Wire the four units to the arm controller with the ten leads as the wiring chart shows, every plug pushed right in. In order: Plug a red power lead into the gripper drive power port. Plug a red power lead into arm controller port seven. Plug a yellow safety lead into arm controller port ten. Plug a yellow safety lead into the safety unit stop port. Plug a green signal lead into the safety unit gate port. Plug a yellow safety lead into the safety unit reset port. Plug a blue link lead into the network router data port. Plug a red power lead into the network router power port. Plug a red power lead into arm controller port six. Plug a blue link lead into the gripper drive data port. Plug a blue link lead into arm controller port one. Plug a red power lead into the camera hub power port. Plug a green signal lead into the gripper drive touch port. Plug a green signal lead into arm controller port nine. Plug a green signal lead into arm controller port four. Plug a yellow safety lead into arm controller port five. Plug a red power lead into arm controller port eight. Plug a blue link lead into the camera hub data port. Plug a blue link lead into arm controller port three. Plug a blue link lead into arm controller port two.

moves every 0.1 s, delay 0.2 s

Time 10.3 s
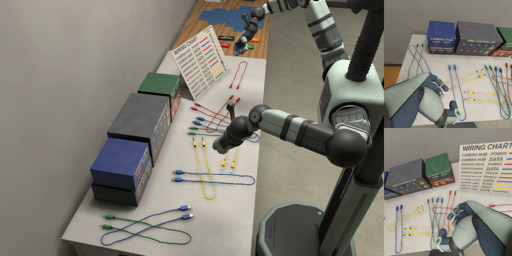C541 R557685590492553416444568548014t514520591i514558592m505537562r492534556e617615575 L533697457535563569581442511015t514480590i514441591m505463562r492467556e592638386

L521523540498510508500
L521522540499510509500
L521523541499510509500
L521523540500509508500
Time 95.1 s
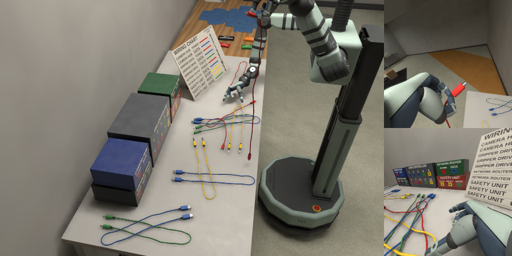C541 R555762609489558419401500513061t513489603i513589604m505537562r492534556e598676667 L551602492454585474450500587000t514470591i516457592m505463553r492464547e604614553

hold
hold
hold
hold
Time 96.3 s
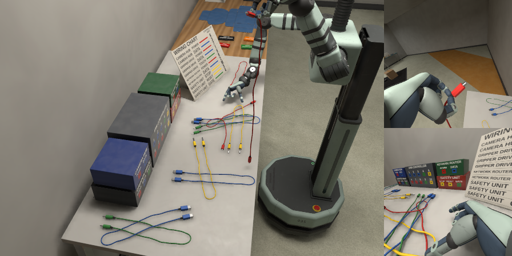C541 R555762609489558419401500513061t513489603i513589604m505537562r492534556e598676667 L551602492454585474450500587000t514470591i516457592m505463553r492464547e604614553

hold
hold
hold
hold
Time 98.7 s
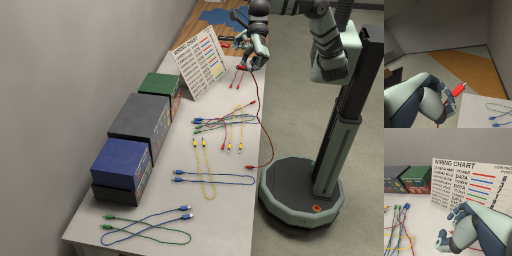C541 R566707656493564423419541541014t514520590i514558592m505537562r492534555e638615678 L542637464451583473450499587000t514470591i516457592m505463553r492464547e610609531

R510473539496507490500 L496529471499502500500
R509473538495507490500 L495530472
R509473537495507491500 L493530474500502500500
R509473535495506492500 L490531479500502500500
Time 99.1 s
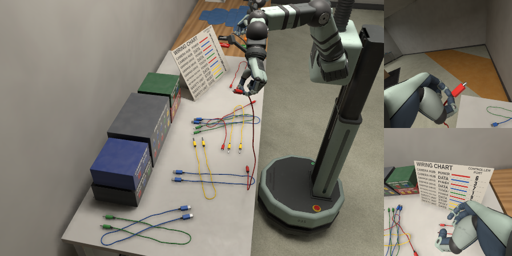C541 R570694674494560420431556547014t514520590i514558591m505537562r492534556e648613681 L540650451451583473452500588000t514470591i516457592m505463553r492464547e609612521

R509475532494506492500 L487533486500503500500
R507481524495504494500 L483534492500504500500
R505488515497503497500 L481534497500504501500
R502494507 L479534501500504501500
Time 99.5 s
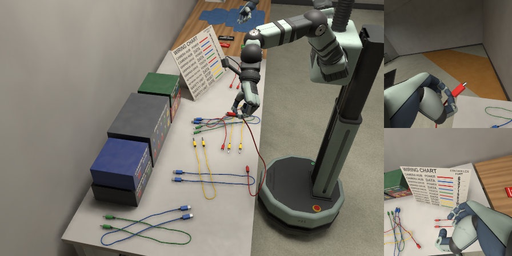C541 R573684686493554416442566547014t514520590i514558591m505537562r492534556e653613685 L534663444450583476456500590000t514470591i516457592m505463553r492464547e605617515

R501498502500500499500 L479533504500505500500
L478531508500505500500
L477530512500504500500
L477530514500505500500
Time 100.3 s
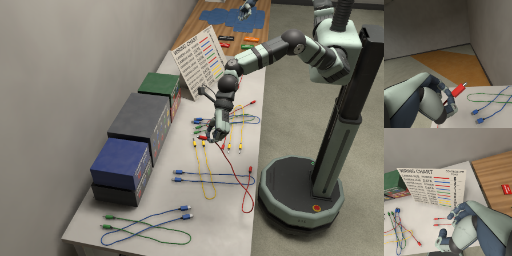C541 R574682689493553415444568547014t514520590i514558591m505537562r492534556e654614686 L513692451447583483468500595000t514470591i516457592m505463553r492464547e590633513

L480526503500506500500
L481524503500506501500
L482522503500506501500
L486517502500505500500
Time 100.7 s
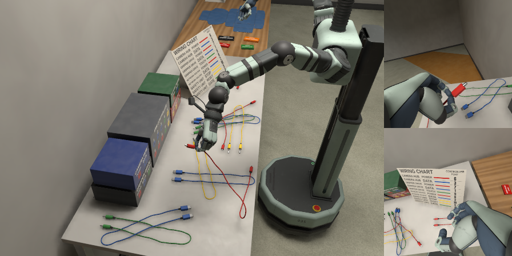C541 R574682689493553415444568547014t514520590i514558591m505537562r492534556e654614686 L503704453446583487477500597000t514470591i516457592m505463553r492464547e583644514

L492511502500503500500
L497504501
hold
hold
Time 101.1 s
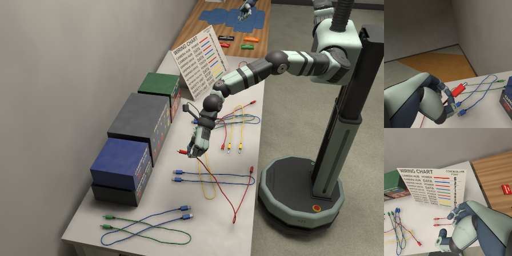C541 R574682689493553415444568547014t514520590i514558591m505537562r492534556e654614686 L497711454445583491483500599000t514470591i516457592m505463553r492464547e580653514

hold
hold
hold
L501498500
hold
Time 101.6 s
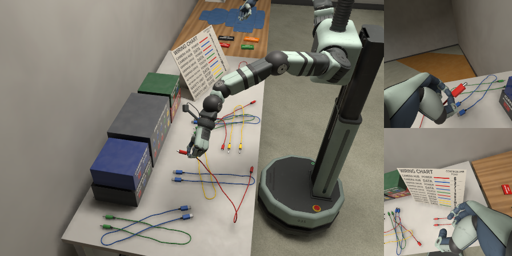C541 R574682689493553415444568547014t514520590i514558591m505537562r492534556e654614686 L497711454445583491483500599000t514470591i516457592m505463553r492464547e579654514

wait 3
L502499501
L503499502 B501501500
L503499502 B501502500
L503499503 B501503500
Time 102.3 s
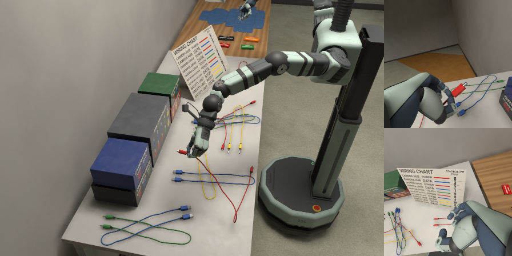C541 R574682689493553415444568547014t514520590i514558591m505537562r492534556e654614686 L497711454445583491483500599000t514470591i516457592m505463553r492464547e579654514

L504500503 B501504500
L504499504 B501505500
L504499505 B502505500
L505499505 B502506500
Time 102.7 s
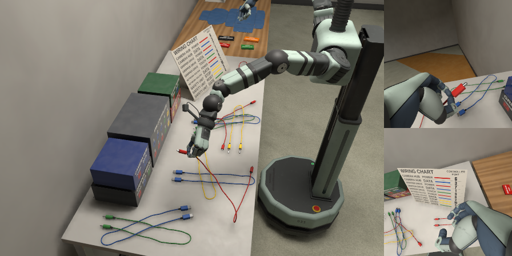C541 R573682688493553415444568547014t514520590i514558591m505537562r492534556e653614685 L497711454445583491483500599000t514470591i516457592m505463553r492464547e579652513

L505499506 B502506500
L505499507 B502507500
L506499507 B503508500
L507499507 B503508500
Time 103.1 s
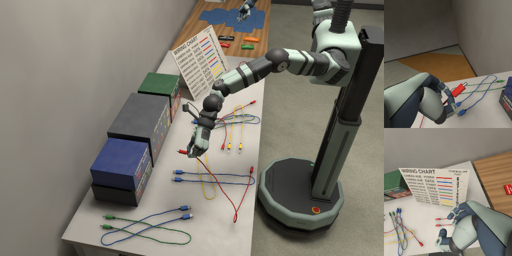C541 R572682685493553415444568547014t514520590i514558591m505537562r492534556e651614682 L497711454445583491483500599000t514470591i516457592m505463553r492464547e579648511

L506500507 B503509500
L507500509 B503510500
L507499509 B504510500
L507499509 B504510500
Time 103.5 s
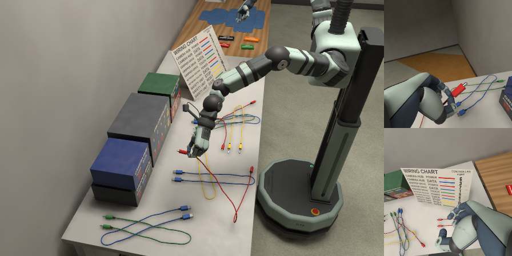C541 R570682682493553415444568547014t514520590i514558591m505537562r492534556e650614679 L497711454445583491483500599000t514470591i516457592m505463553r492464547e578645508

L507499511 B504511500
L508499511 B504512500
L509499511 B504512500
L509499511 B504513500
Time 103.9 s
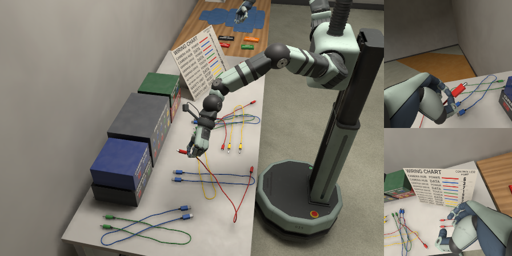C541 R567682678493553415444568547014t514520590i514558591m505537562r492534556e647614675 L497711454445583491483500599000t514470591i516457592m505463553r492464547e577641505

L509499512 B505514500
L509500512 B505514500
L508500512 B505513500
L509499513 B505514500
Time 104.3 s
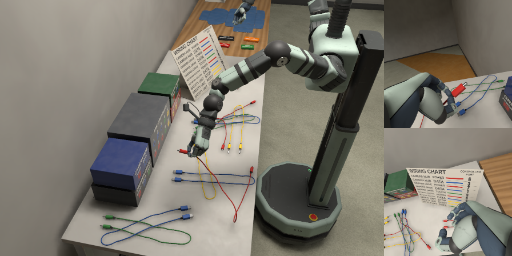C541 R564682672493553415444568547014t514520590i514558591m505537562r492534556e643614668 L497711454445583491483500598000t514470591i516457592m505463553r492464547e575637500

L510498514 B505515500
L510499514 B505515500
L509500513 B505515500
L509499513 B505515500
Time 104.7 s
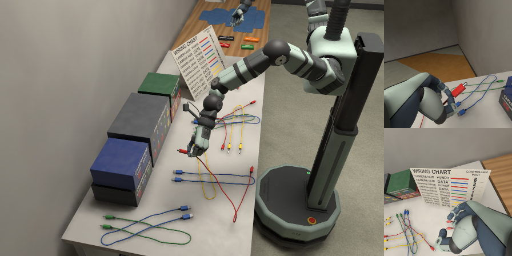C541 R560682667493553415444568547014t514520590i514558591m505537562r492534556e640614664 L497711455445583491483500598000t514470591i516457592m505463553r492464547e573634497

L510499514 B505515500
L510499514 B506516500
L510499514 B506516499
L509500514 B506516499
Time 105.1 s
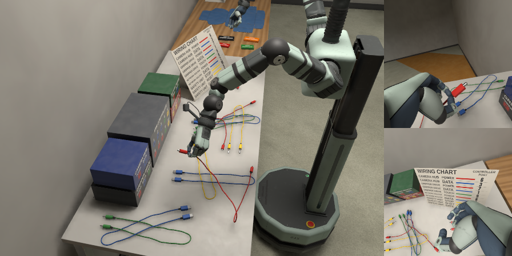C541 R557682661493553415444568547014t514520590i514558591m505537562r492534556e637614658 L497711455445583491483499598000t514470591i516457592m505463553r492464547e571631493

L510499514 B506516500
L510499514 B505516500
L511500515 B505516500
L511499514 B506516500
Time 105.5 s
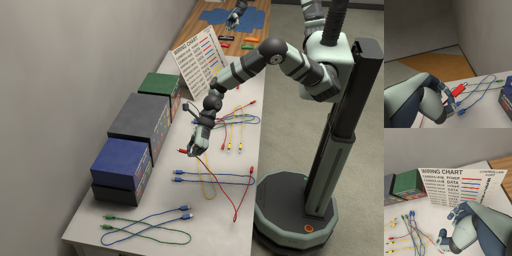C541 R553682655493553415444568547014t514520590i514558591m505537562r492534556e633614652 L497711455445583491483500599000t514470591i516457592m505463553r492464547e568628489

L510499514 B506516500
L509500514 B505516500
L509500514 B505516500
L510499514 B506516500
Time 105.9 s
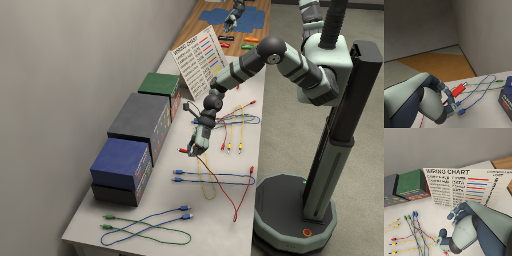C541 R549682648493553415444568547014t514520590i514558591m505537562r492534556e629614645 L497711455445583491483499599000t514470591i516457592m505463553r492464547e566626485

L510499513 B506515500
L509499513 B505515500
L509500513 B505515500
L510499513 B505514500
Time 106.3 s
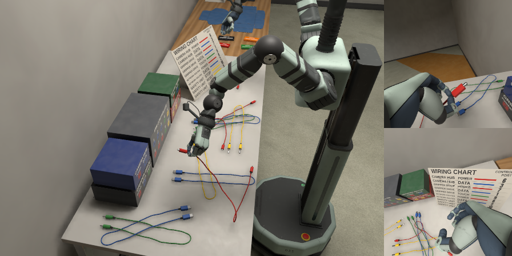C541 R545682642493553415444568547014t514520590i514558591m505537562r492534556e625614639 L497711455445583491483500599000t514470591i516457592m505463553r492464547e563624482

L509499512 B505514500
L509500512 B505514500
L508500512 B505514500
L508500511 B504513500
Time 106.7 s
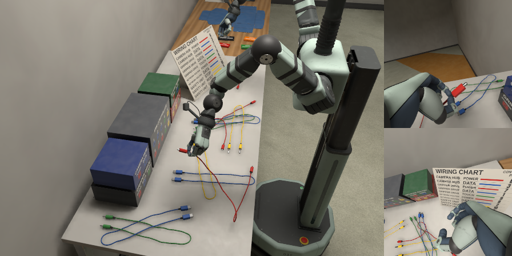C541 R541682635493553415444568547014t514520590i514558591m505537562r492534556e620614631 L497711455445583491483500598000t514470591i516457592m505463553r492464547e559622479

L508499511 B504513500
L508499511 B504512500
L508499510 B505512500
L508500509 B504511500
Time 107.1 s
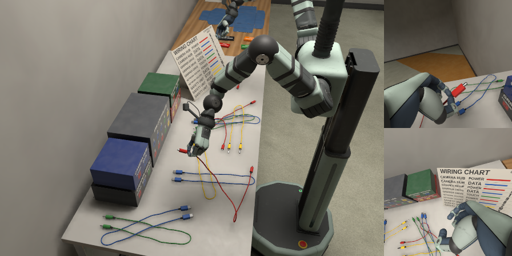C541 R538682630493553415444568547014t514520590i514558591m505537562r492534556e617614626 L497711455445583491483500598000t514470591i516457592m505463553r492464547e557621477

L506500509 B504511500
L506499509 B503510500
L507499508 B503509500
L507499507 B503509500
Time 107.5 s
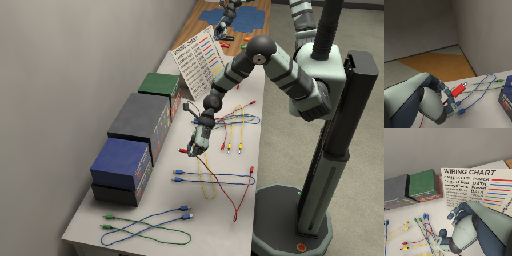C541 R535682626493553415444568547014t514520590i514558591m505537562r492534556e615614623 L497711455445583491483500598000t514470591i516457592m505463553r492464547e555621475

L506499507 B503509500
L505500506 B503508500
L504500505 B503507500
L504500505 B502506500
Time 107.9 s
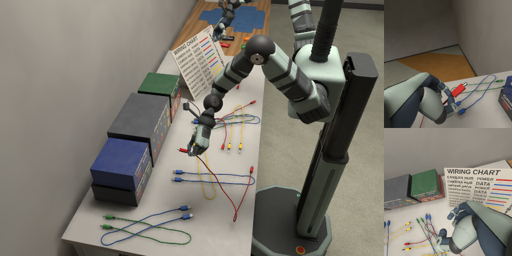C541 R533682622493553415444568547014t514520590i514558591m505537562r492534556e613614619 L497711455445583491483500598000t514470591i516457592m505463553r492464547e554620474

L504499505 B502506500
L505499504 B502505500
L504500503 B501504500
L503500503 B501503500
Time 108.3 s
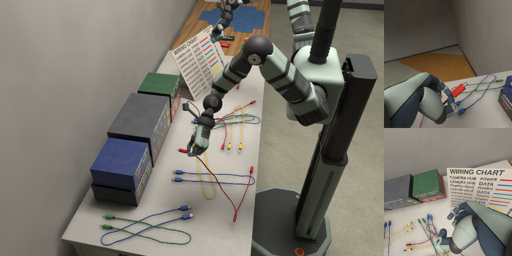C541 R532682620493553415444568547014t514520590i514558591m505537562r492534556e611614616 L497711455445583491483500598000t514470591i516457592m505463553r492464547e552620473

B501503500
L502499501 B501503500
hold
hold
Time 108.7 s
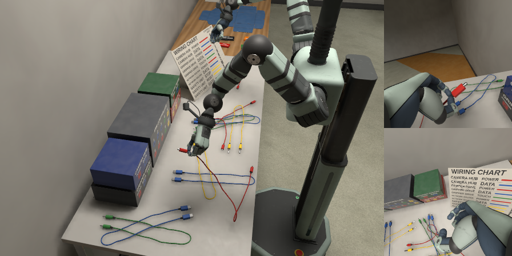C541 R531682618493553415444568547014t514520590i514558591m505537562r492534556e610614615 L497711455445583491483500598000t514470591i516457592m505463553r492464547e552620473

L501500500
hold
hold
hold
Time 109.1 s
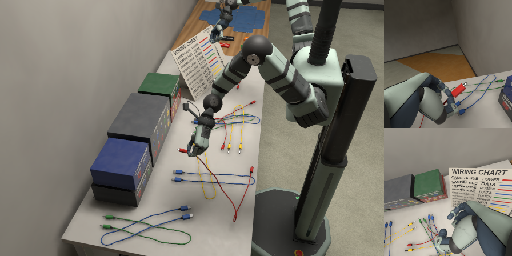C541 R531682618493553415444568547014t514520590i514558591m505537562r492534556e610614615 L497711455445583491483500598000t514470591i516457592m505463553r492464547e552620473

L500501498
L498505497500501500500
L495511496500503501500
L490522494500506501500
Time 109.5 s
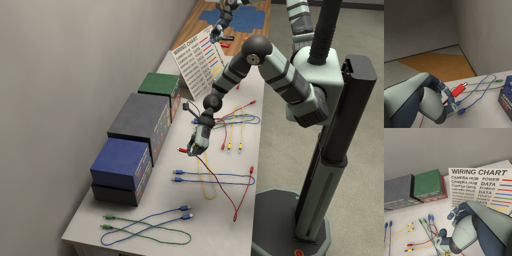C541 R531682618493553415444568547014t514520590i514558591m505537562r492534556e610614615 L497711455445583491483500598000t514470591i516457592m505463553r492464547e551620473

L486531492500508501500
L483536491500508501500
L481539490500509501500t501493497i501506496
L481540489500509502500t501492497i501507496
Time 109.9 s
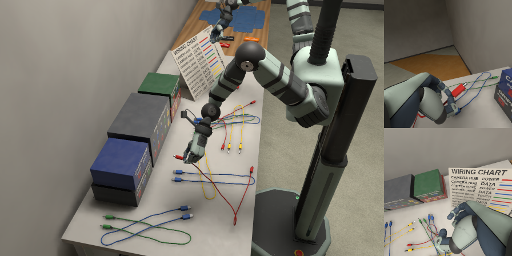C541 R531682618493553415444568547014t514520590i514558591m505537562r492534556e610614615 L492721453444583495491500600000t514470591i516457592m505463553r492464547e545626472

L481540489500509502500t502491496i502508495
L481540490500509502500t502490495r500500499
L482540491501509502500t502489494i501510493
L483539491501509501500
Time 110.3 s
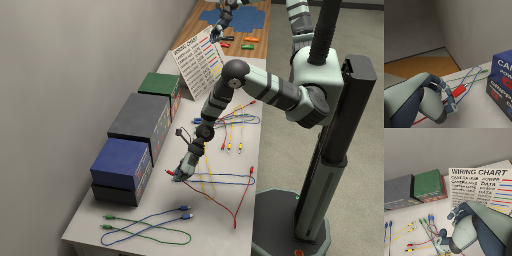C541 R531682618493553415444568547014t514520590i514558591m505537562r492534556e610614615 L483738449442581502504500600000t514470591i517457592m505463553r492464547e536641470

L483535492500508501500
L483527496500506501500
L483518499501504501500
L483510501
